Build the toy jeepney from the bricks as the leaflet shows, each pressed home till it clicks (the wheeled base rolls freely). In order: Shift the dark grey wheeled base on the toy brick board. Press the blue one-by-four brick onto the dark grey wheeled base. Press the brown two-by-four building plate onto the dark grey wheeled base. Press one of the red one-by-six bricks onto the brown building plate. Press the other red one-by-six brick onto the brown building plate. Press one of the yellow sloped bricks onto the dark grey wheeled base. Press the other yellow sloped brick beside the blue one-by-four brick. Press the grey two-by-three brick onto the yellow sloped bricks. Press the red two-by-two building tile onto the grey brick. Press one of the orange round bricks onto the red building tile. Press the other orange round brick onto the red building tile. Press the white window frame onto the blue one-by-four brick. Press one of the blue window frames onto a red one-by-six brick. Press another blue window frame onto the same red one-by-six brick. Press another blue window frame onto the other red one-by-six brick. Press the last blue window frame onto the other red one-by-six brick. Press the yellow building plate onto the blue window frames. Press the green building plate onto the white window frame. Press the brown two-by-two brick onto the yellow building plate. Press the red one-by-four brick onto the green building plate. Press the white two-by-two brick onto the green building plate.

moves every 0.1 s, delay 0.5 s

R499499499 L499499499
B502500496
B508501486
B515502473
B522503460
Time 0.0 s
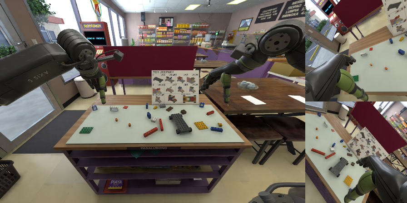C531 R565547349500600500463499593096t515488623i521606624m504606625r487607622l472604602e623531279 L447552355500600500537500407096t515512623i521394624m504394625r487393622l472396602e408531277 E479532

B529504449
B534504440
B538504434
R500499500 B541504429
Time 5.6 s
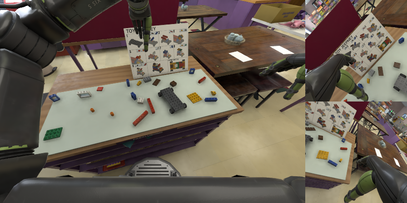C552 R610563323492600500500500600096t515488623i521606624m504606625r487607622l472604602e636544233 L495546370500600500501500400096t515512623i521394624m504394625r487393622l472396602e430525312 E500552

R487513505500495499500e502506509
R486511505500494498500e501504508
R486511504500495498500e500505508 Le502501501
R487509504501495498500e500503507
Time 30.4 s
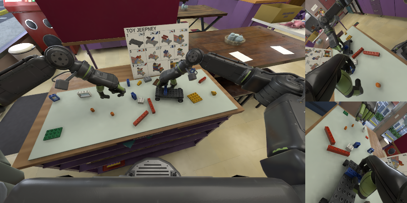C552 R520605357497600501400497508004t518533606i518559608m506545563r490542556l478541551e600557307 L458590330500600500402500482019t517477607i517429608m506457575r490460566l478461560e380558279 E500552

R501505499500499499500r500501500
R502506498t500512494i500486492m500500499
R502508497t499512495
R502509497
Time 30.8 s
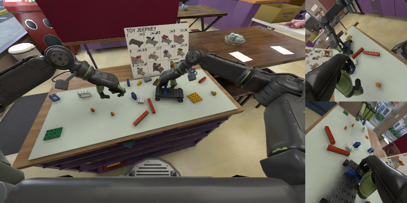C552 R520605357497600501400497508004t518533606i518559608m506545563r490542556l478541551e600558307 L458590330500600500402500482019t517477607i517429608m506457575r490460566l478461560e380558279 E500552

R501509497
hold
hold
Rt501512495i493485491
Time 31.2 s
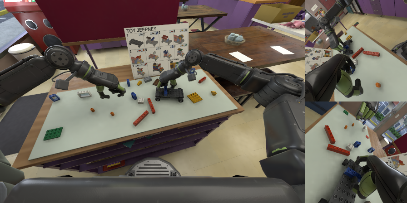C552 R521606358498600501400497508004t519533606i528559608m506545563r490543556l478541551e600558308 L458590330500600500402500482019t517477607i517429608m506457575r490460566l478461560e380558279 E500552

Rt501513495i493484490
R502509499498499499500t503514494i496483489
R502508500497499500500
R502509501497500500500i502484490
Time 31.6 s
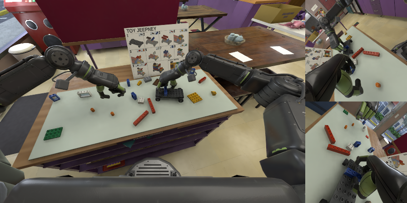C552 R521606358497600501400497509004t519533606i528559608m506545562r490543556l478541551e600558308 L458590330500600500402500482019t517477607i517429608m506457575r490460566l478461560e380559279 E500552

R503510501497500500500
R503510501
Rt502514493i504484491
hold
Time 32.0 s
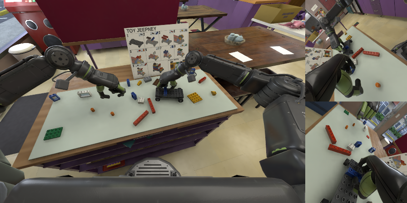C552 R521607357498600500400498508004t517533606i520559608m506545562r490543556l478541551e600559308 L458590330500600500402500482019t517477607i517429608m506457575r490460566l478461560e380559280 E500552

hold
R502506501t501510496i502489495 L505496498500502500500t500501500i500498500
R502503502t500502499i500497499 L511494496500505500500
R502501502t500498500i500501500 L521502491500512500500
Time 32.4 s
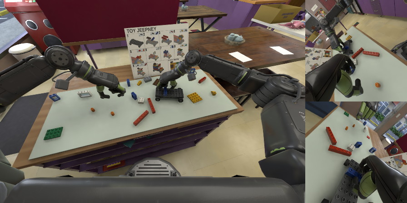C552 R520607358497600496400497507004t518533605i518560608m506545562r490543556l478541551e599559309 L458590330500600500402500482019t517477607i517429608m506457575r490460566l478461560e380559280 E500552

R501499502t500496500i500504500 L529511487500519500500t500501500
R501491501t500493501i499508500m500500501r500500501l500500501 L534517484500526500500
R500481501500501500500t500492502i499508500m500499506r500498503l500500503 L536519483500532500500
R496473509500505500500t499496501i499505500l500499503 L536519482500533500500e532511532
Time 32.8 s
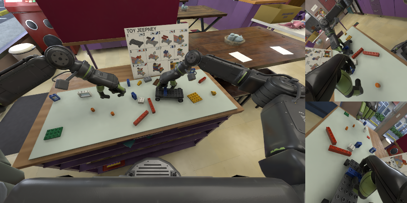C552 R520607357497600496400497507004t518533605i518560608m506545562r490543556l478541551e599559309 L458589330500600500402500483020t517477607i517429608m506457575r490460566l478461560e380558280 E500552

R491472522501509499500t500499500i500501500m500500506r500498506l501498505 L534518483501530500500
R485482538502513499500m500500506r500499505l501498504e473485515 L529518485501525500500
R480494549502516499500m500500505l500500503 L523519488500520500500
R480507549502517498500m500500504r500500502l500500502 L513518493500512500500
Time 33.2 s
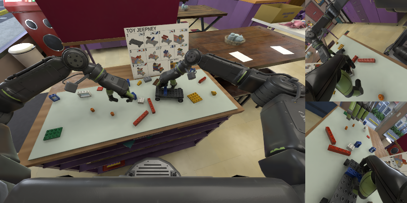C552 R521604358497600496400498508012t517528606i518566608m506545563r490543557l478541552e598558308 L472595323500600500401500516022t517479607i517427608m506457575r490460566l478461560e390564292 E500552

R482517542502516498500r500500502l500500502 L505515497500506499500
R489527524502512498500r500500502 L501508499
R496531509502509499500 L500502499
R500528501502505500500r500500501
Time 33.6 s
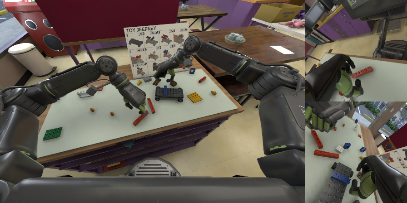C552 R517595368498600497402498520016t517525606i517568608m506544570r490540562l479539557e591552312 L484602318500600500415499553022t517479607i517427608m506457575r490460566l478461560e400567301 E500552

R501519499501502500500
R501510499e499501500
Re499499500
hold
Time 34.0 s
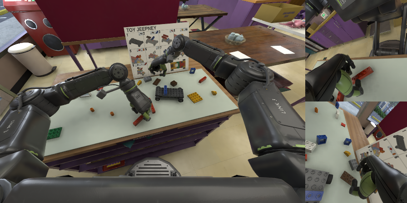C552 R510604385500600499410501543015t517526606i517568608m506544574r490540565l478539559e576556317 L488608316500600500423500563022t517479607i517427608m506457575r490460566l478461560e405570303 E500552

hold
hold
hold
R501502500
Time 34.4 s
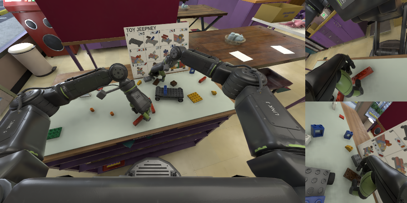C552 R509611386500600500411500546015t517526606i517568608m506544574r490540566l478539559e576557317 L488608316500600500423500563022t517479607i517427608m506457575r490460566l478461560e405570303 E500552

R501504500500501500500
R500505500
R501505500501501500500
R501506499
R500505499
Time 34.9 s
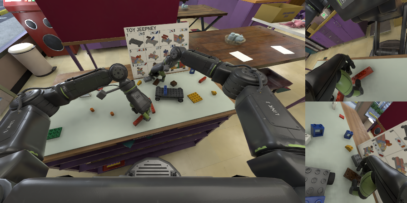C552 R509611386500600500411500546015t517526606i517568608m506544574r490540566l478539559e576558317 L488608316500600500422500563022t517479607i517427608m506457575r490460566l478461560e405570303 E500552

hold
hold
hold
Rt500500501
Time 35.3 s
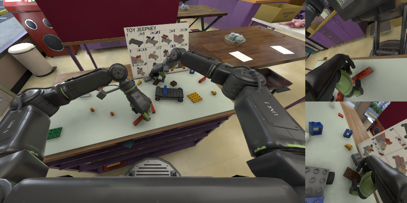C552 R510613387500600500412500547015t517526606i517568608m506544574r490540566l478539559e576559317 L488608316500600500422500563022t517479607i517427608m506457575r490460566l478461560e405570303 E500552

Rt500505501i500495500
hold
Ri500499500
Rt500499500i500498499
Rt500501498i501496497m500500499r500500499l500500499
Rt500503498i501493497m500500497r500500497l501500497
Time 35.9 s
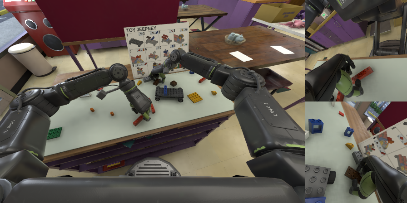C552 R510615386500600500412500547015t517526606i517568608m506544574r490540566l478539559e576560317 L488608316500600500422500563022t517479607i517427608m506457575r490460566l478461560e405570303 E500552

Rt500504498
Rt500505499m500500497r500500497
Rm500500497r500500497l501500498
Rm500500497l500500498
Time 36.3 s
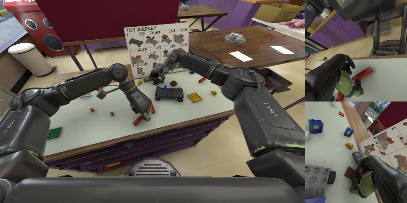C552 R510615386500600500412500547012t517528606i517566608m506544574r490540566l478539559e576560317 L488608316500600500422500563022t517479607i517427608m506457575r490460566l478461560e405570303 E500552

Rm500500497r500500497l500500498
R501494499500501500500m500500497r500500497l500500498
R501485499500502500500
R502472498500507500500t500505498m500500497r500501498l500501498
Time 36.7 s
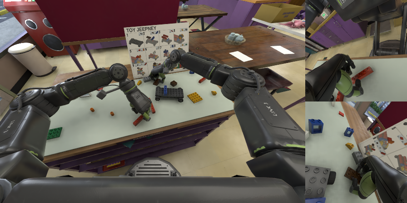C552 R510615386500600500412500547012t518528606i517566608m506544570r490540562l479539556e576560317 L488608316500600500422500563022t517479607i517427608m506457575r490460566l478461560e405570303 E500552

R504461495500515500500
R512461488500523500500e525464492
R523472476500529500500m500501498r499501498l500501499
R532484467500533500500e541474480
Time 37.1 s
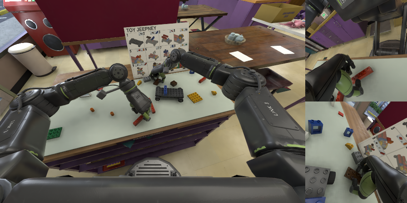C552 R510613386500600500412500548012t518528607i517565608m506544567r491540559l479539554e576559317 L488608316500600500422500563022t517479607i517427608m506457575r490460566l478461560e405570303 E500552

R535492463499536500500e538488479
R535495462499536500500r500502499l500501499
R535497462500535500500
R533500464500532500500
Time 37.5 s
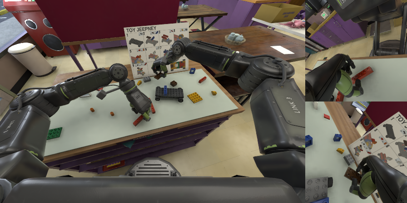C552 R514599382501600500428500569012t518528607i517565608m506544564r491541558l479540552e584548315 L488608316500600500422500563022t517479607i517427608m506457575r490460566l478461560e405571303 E500552

R527508470499525500500
R519515479499518500500
R509518490499511500500
R501515497
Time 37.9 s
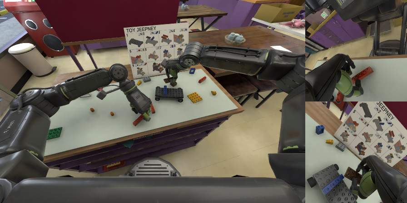C552 R529596367500600499473501596012t518528607i517565608m506545563r490543556l478542551e600540306 L488609316500600500422500563022t517479607i517427608m506457575r490460566l478461560e405571303 E500552

R499508499499501499500
hold
R499499499
hold
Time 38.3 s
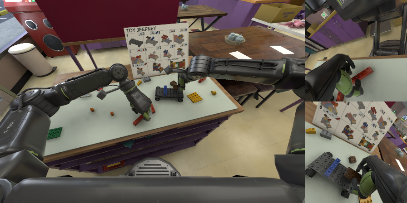C552 R540601356499600499508501600012t518528607i517565608m506545563r490543556l478542551e608542301 L488608316500600500422500563022t517479607i517427608m506457575r490460566l478461560e405571303 E500552

hold
hold
R499499499
hold
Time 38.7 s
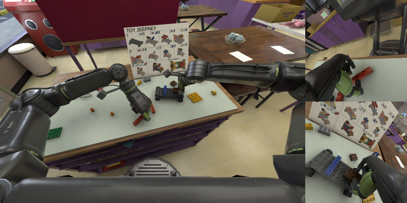C552 R540604355500600498509502600012t518528607i517565608m506545563r490543556l478542551e607543302 L488608316500600500422500563022t517479607i517427608m506457575r490460566l478461560e405571303 E500552

hold
R499501499499501501500e498497501
R499503498498501501500
R499503498498500500500
R499504498
R500504499
R500503499
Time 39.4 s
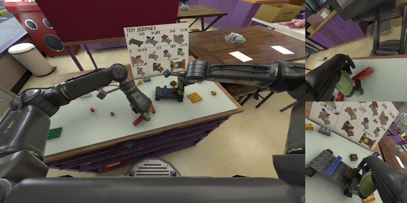C552 R539604355500600498509502600012t518528607i517565608m506545563r490543556l478542551e607543302 L488608316500600500422500563022t517479607i517427608m506457575r490460566l478461560e405571303 E500552

hold
hold
Rt499504498i501495498
R500500499t499502498i501497499m500500501r500500501l501500501 L500501499t501491500i501508500
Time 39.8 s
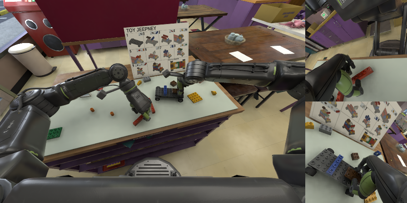C552 R539605355499600496509504599012t518528607i517565608m506545563r490543556l478542551e606542302 L488608316500600500422500563022t517479607i517427608m506457575r490460566l478461560e405571303 E500552

R500503499m500500502r500499502l501499502 L500506500t501488500i501512500
R501505499499500500500t499502499m500499503r500499503l501499503 L500510501t500494500i499502500
R501506499m500499503 L500511500t500498498i500501498m500500498r500500499l501499499
R501508499498500501500t499503500i500495499m500500501 L500509500t500501500i500504500m500500499r500500501l501500500
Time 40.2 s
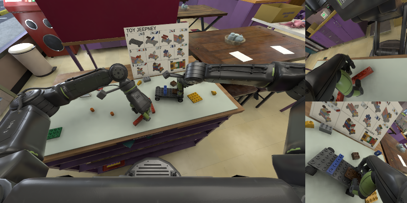C552 R539606355499600496509504599012t518528607i517565608m506545563r490543556l478542551e606543303 L488608316500600500422500563022t517479607i517427608m506457575r490460566l478461560e405571303 E500552

R502511499t499503499r500500499l500500499 L500505500t500501500i501503500r500500501
R503513498t500504499i501494498m500501498 L500501500t500498498i501507498m500500499r500500498l500500499
R502514498i501493498r500501498l500500498 Lt500497500i500502500m500500501r500500499l500499500
R502514499t501504500i501493498m500500498l500501499 Lt500497499i500503499m500500501l500500499
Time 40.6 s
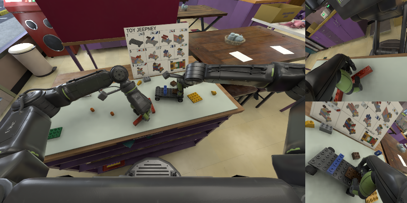C552 R539607355499600495509505599012t517528605i518566608m506544565r490542558l479541553e607543303 L488612317500600500422500563009t517470607i517434608m506457575r490460566l478461560e405573303 E500552

R502514499r499501498l500501499 L500500501t501493498i501506498m500500498r500499498l500500498
Rm500500499 Lt501490496i502509496m500500497r500500497
Lt501492496i501508496m500500497l501500497
Li501508497m500500497r500500497l501499498
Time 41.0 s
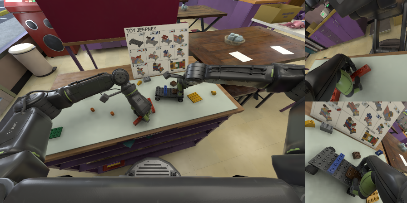C552 R539608355498600495509505599012t517528605i517567608m506545565r490542558l478541553e607544303 L488614317500600500422500563008t517470606i518438607m506457573r490460566l479461559e405573303 E500552

R503513499t501503500i501495499 Lt501494498i501506498m500500497r500500497l501499498
R502508499t500501500i500499500 Lt500495498i501505498m500500497l500500498
R501503500t500498500i500501500 Lt500497499i501504499m500500497r500500497l500500498
R500501501t499496501i499503500 Lt500498499i500503499m500500497l500500498
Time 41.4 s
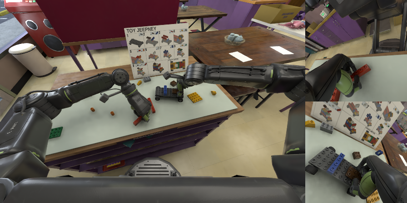C552 R539608356498600496509505600013t517528604i517567607m506545563r490543556l478542551e607544303 L488614317500600500422500563004t518467606i518440607m506457572r490459563l479461557e405573303 E500552

R500497500 Lt500499499i500502499m500499498r500499498l500499498
R499490498504500499500t500498501 Li500501500r499498500l500499500
R498486498507499498500t500499500i500502500m500499502r500499501l500499501 Lm500500502r500499501l500500501
R498490498t501499500m500499505r500499502l500500503 Lt499500500m500500503r500500502l500500502
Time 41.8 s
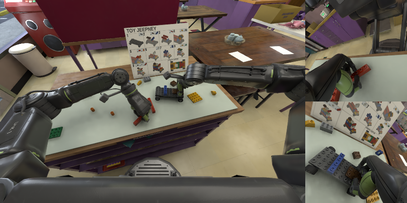C552 R539608355498600495509506599013t517528604i517567607m506545563r489543556l478542551e607544303 L488614317500600500422500563003t518467606i518440607m506457568r490460560l479460554e405573303 E500552

Rt500498501i500501501m500500506r500498506l500499504 Lr500500502
Rm500500506r500499504l501498506 Lm500500502r500500502l501500502
Rt500499501m500500506r501497504 Lm500500502
Rt501508501i501492500m500499505r500499505l501499504
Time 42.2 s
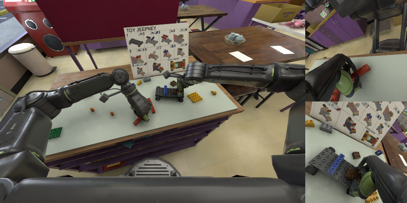C552 R539606355499600496509504600018t516525605i517570607m506545563r489543556l478542551e607544302 L488614316500600500423500563004t518467606i518440607m506456565r490459558l479459552e405573302 E500552

R501500499t501512501i501488500
R502501498i501488500
Rt500507500i500495500
R500500499t500502499
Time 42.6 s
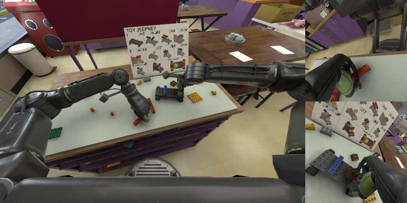C552 R539604355500600500508500600020t517523606i517571608m506544569r490541561l478541555e607543302 L488614316500600500422500563004t518467606i518440607m506456568r490459560l478460555e405573302 E500552

Rt500494499i501497499m500500499
Rt500499500i500498500m500501500
R500500499t500502500
R500501499t500503500m500500501
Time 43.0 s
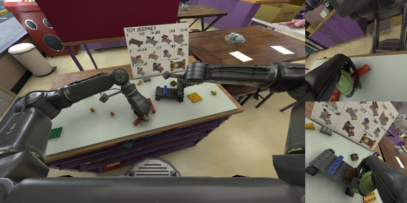C552 R539604355500600500508500600004t518533607i518561608m506543574r490540565l478540559e607543302 L488614316500600500422500563004t518467606i518440607m506456569r490459561l479460555e405573302 E500552

R500502499t500499499i500499499
R500505499t500501498i500497498m500500499r500500499l501500499
R500511499t501503498i501495498m500500497r500500497l501500497e500504501
R501515498t501504498i501496499m500500497e500505501
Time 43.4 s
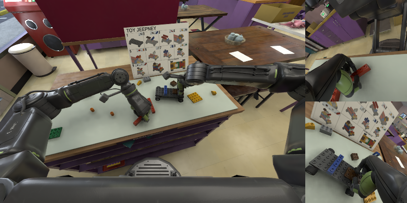C552 R539605355500600500508500600004t517532606i519558608m506543574r490540566l478540559e607543302 L488614316500600500422500563004t518467606i518440607m506456569r490459561l479460555e405573302 E500552

R502518496m500500497r500500497e499505501
R503520495m500500497r500500497l501500498e499508501
Rm500500497l501500498
R502516495t500499503m500500497r500500497l500500498
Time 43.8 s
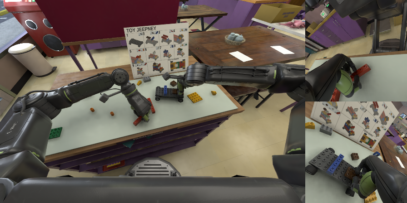C552 R539606355500600500508500600001t517534606i519556607m507543574r490540565l479540559e607544302 L488614317500600500422500563004t517467606i518440607m506456569r490459561l479460555e405573302 E500552

R500508496m500500497r500501497l500500498
R500503496
R500502497i499500503m500500497r500501498l500501498
R500503497t500498502i499501502m500500497r500501498l500501498
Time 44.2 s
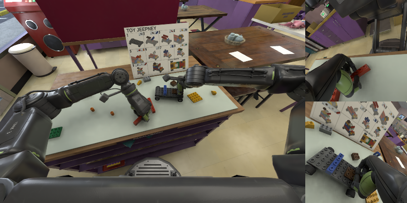C552 R539607356499600502508498600000t518539601i520553603m507544570r490540561l479540556e608544303 L488613317500600500422500563004t517467606i518440608m506456569r490459561l479460555e405573303 E500552

Rt500498502i499502502m500501498
Rt500497502i499503502m500501500r500501500l500501500
R500502497m500500502l500500501 L500499500t500499500i500502499r500501501
R501495497t500494504i499506503r500499502 L500491500500499501500t501497499i501505498m500500499r500500499
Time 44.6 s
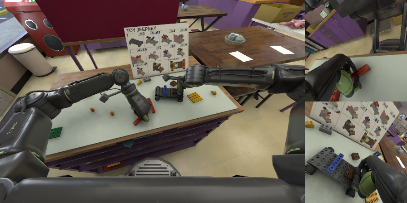C552 R539607355500600500508500600000t518539602i520553604m507544566r490540558l479540554e607544302 L488614317500600500422500563004t517467606i518440607m506456569r490459561l479460555e405573303 E500552

R504485496500499500500t499490503i498511503m500498504r500499506l501499504 L501482500500496501500t501495498i501506497m500500497r500499497l500500498
R515477490500496500500t499488502i498514502m500501505r500499505l500499503 L505473503500487500500r500500497e497485502
R527475481500492500500t499490500i498511500m500500506l501498504 L511469509500478500500t500494497i501506497m500500497r500500497l500500498e496482502
R540476474500489500500m499501506r500500502l501498503 L520474517500470500500m500500497r499499497l500499498
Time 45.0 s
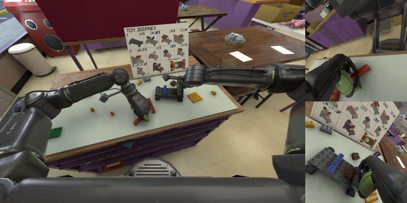C552 R539607355500600500508500600000t518539603i519553605m507544564r490541557l478541552e607544302 L488614317500600500422500563004t517467606i518440607m506456569r490459561l479460556e405573303 E500552

R548478470500487500500r500500502l501499503 L527484524500465500500
R549480469499486500500i500501500r500500502 L529490528500463500500t500494498m500499498l500499498
R546482470499487499500m500500501r500500502 L529492527500462500500
R539485474500489499500l500501501 L528493526501461500500
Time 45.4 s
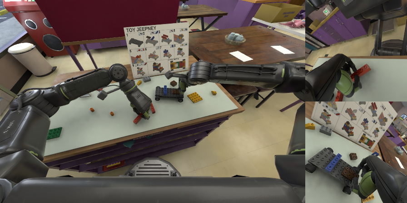C552 R544600351500600500504500600013t517527607i517566608m507544569r490540562l478540556e615541294 L489605318500600500414500551004t518467606i518441607m506456567r490459559l479460554e404567303 E500552

R532488479500492500500 L527493526501461500500
R521497486499495500500 L526494526501461500500
R511504492499497499500 L526494527501460500500
R504505496 L527494527501461500500e540487515
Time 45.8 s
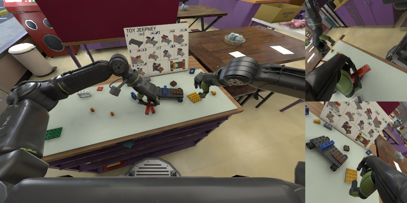C552 R564592339499600500484500599019t517524606i517570608m506544574r490540565l479538559e632544268 L500599329499600499400499501004t518467606i518441607m506456564r490458556l478458552e408563307 E500552

L528494527500461500500e547486514
L528493528501462500500
L528494528501465501500
L526497525501470501500
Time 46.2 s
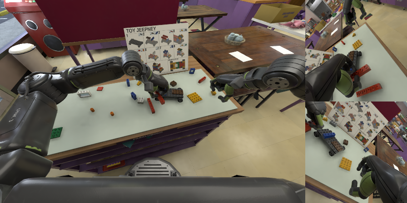C552 R576589332499600500474500596019t517524606i517571608m506544574r490540566l479539560e635548254 L512596341500600499416499445004t518467606i518441607m506455563r490458556l478458551e420559314 E500552

L522502521501476501500e546491500
L513509513501484501500e530490498
R499499499 L504512505500492500500e514497500
L499509500500497500500e504503500
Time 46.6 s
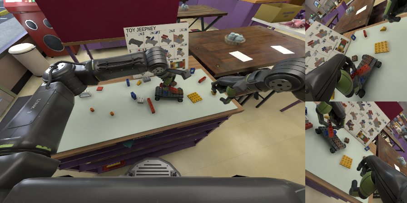C552 R577589331500600500473500596019t517524606i517571608m506544574r490540566l479539560e635548253 L525593353501600499459499409004t518467606i518441607m506455563r490458556l478458551e442553319 E500552

Le502502499
hold
L500499499
hold
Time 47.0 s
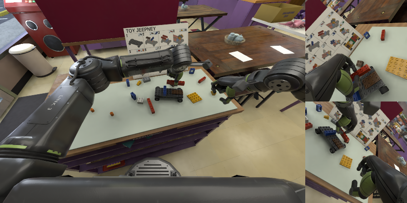C552 R576590331500600500473500596019t517524606i517571608m506544574r490540566l479539560e635548253 L533596361500600499489499401004t518467607i518441607m506455563r490458556l478458551e455551318 E500552

L500501499499499499500
L501503499498499499500
L501507499
L499510499499500500500
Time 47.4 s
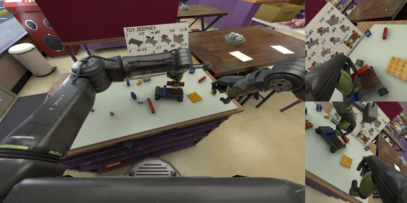C552 R576589331500600500473500596019t517524606i517571608m506544574r490540566l479539560e635548253 L533597361500600499491499400004t518467607i518441607m506455563r490458556l478458551e455551319 E500552

L498511499
L498511499
L499508499
L499504500
